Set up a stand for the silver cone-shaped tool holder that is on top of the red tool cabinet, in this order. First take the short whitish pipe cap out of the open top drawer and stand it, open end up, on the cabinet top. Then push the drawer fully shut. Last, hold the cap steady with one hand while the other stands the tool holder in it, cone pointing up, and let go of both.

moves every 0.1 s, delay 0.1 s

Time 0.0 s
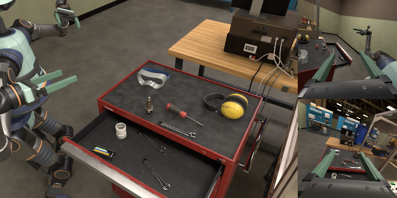C540 R437606406569506572572479434080e371667382 L406618528538511408416464460080e357664624

hold
R501505503500501501500
R503514507499503504500
R506525512498506507500
R509534518497508510500
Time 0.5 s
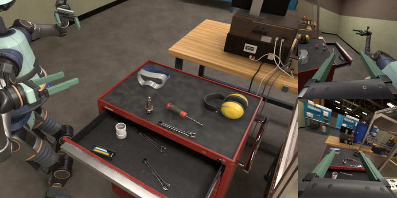C540 R438612409572511569570482431080e370670383 L406618528538511408416464460080e357664624

R510543522496510512500
R510547523496511513500
R510547523496511513500
R511548524496510514500
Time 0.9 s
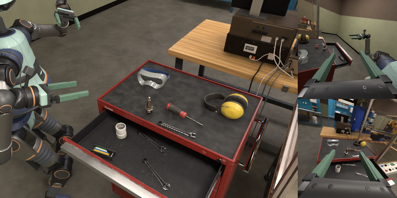C540 R443632419578529556560491421080e364678386 L406618528538511408416464460080e357664624

R510548524496510514500
R509547524496511513500
R509548524496511513500
R509548524496511513500
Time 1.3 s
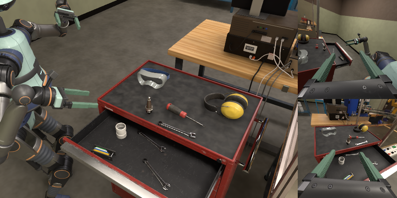C540 R447650428578545543550496413080e360680387 L406618528538511408416464460080e357664624

R509548524496511514500
R509547523496511514500
R508542521496510512500e518471487
R507536516497508510500e519468488
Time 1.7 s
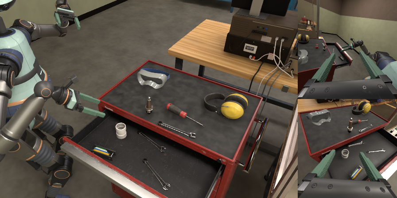C540 R452673440572565525533500406080e364670382 L406618528538511408416464460080e357664624

R507532514498507508500e521461489
R508533510498506507496
R510537505498506507500
R511534504498505506494
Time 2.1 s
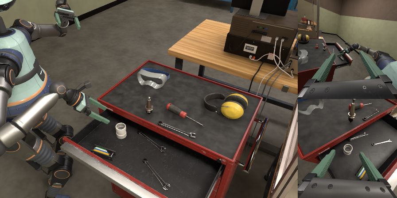C540 R456688444566574516524500403076e373659379 L406618528538511408416464460080e357664624

R508525503499503504500
R504515502
R501506500
hold
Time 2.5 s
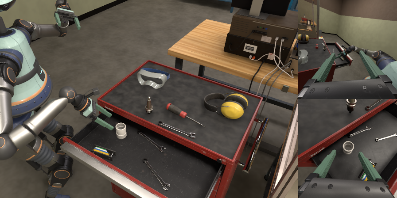C540 R458696445564576514521500402074e376665382 L406618528538511408416464460080e357664624

R500500500
hold
R503504500
R508509501
R513515502500500500497
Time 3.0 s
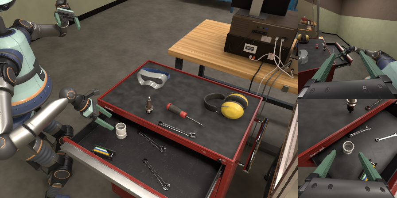C540 R459697445564576514521500402074e376666383 L406618528538511408416464460080e357664624

R516519503
R518521503
R518521503
R516519502
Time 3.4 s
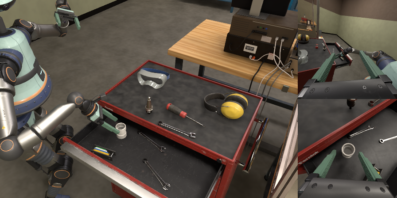C540 R466705446563576514521500402074e379674388 L406618528538511408416464460080e357664624

R513515501
R508509501
R503503501
R501501500
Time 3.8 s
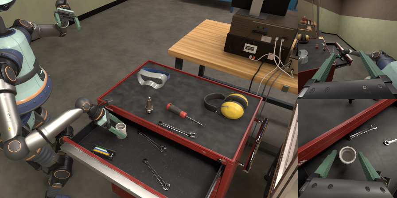C540 R471711447564576514521500402071e381677391 L406618528538511408416464460080e357664624

hold
R500500500500500500460
R500500500500500500460
R500500500500500500460
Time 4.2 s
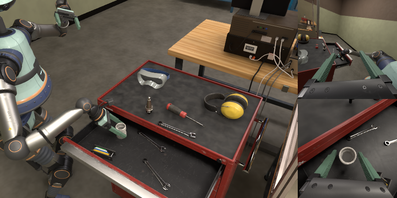C540 R471711447564576514521500402066e381677391 L406618528538511408416464460080e357664624

R500500500500500500460
R500500500500500500460
R500500500500500500490
R500500500500500500490
